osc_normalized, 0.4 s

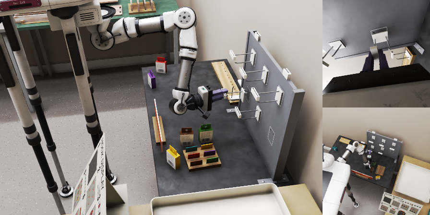R 704 -271 901, 99 12 0, 0 0 -100, 15. Base. Camera 173 -1351 1769, 17 76 -62, 97 -26 -5

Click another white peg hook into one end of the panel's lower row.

[0.059, -0.013, -0.009, -0.013, -0.014, 0.014, 1.00, 0.000, 0.000, 0.000]
